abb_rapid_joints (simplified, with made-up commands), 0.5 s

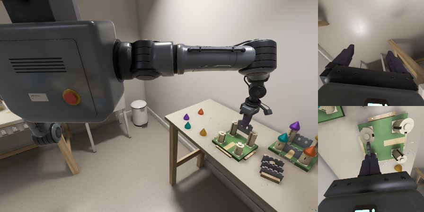R joints 55 94 -85 70 -62 13 35, 256 -745 990, 1 1 -100, -57 82 0, 5. L joints 0 -1 17 99 -5 -99 -12, 419 348 875, 0 0 -100, 0 100 0, 94. Torso joints 557. Base. Camera -437 -318 1515, 86 6 -51, 5 -100 -3
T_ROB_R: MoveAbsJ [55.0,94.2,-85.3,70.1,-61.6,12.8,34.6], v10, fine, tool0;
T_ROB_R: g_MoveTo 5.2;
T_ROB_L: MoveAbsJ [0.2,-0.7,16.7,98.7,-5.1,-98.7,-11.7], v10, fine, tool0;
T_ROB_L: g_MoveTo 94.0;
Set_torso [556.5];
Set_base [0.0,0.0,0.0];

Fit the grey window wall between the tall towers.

T_ROB_R: MoveAbsJ [50.4,89.3,-89.4,65.7,-52.8,15.2,36.8], v150, fine, tool0;
T_ROB_R: g_MoveTo 0.3;
Set_base [-0.1,-0.2,0.0];
